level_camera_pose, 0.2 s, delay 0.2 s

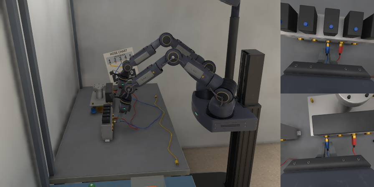R -179 757 1837, -34 94 -3, -8 0 100, 12. L -153 800 1547, -35 94 -3, -8 0 100, 12. Base. Camera 1715, -1 38 93, 100 3 0
R455689709466594497492500600012 L462700637465594497492500600012 B500500500

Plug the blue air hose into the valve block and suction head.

R451688709464593497492500600000 L457700636464593497492500600000
